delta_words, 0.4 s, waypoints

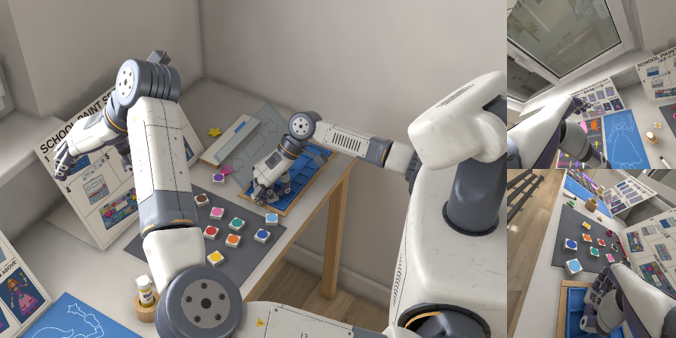R 32 1308 1250, 0 100 0, -88 0 -48, 16, tips 17 25 107, 17 67 108, 6 43 74, -10 40 67, -21 39 60. L -251 792 827, 0 100 0, 98 0 -21, 96, tips 15 12 123, 21 -106 124, 4 -106 125, -13 -107 122, -28 -104 102. Base. Camera 1310, -1 69 72, 100 1 0

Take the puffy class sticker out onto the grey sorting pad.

R right 1 down 2 away 1 tipaway 0 close 15t500504499i501496498m500500497r500500497l500501497 L away 1 B500500500
